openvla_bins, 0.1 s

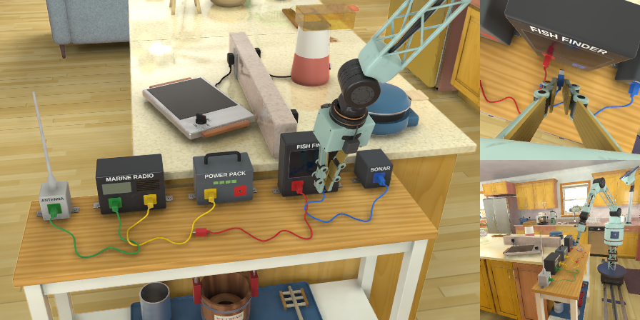R 229 61 1478, -12 70 71, 94 -16 32, 14. Base. Camera 916, 1 -85 -53

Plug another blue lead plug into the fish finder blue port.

132 130 134 128 134 132 0 128 128 128
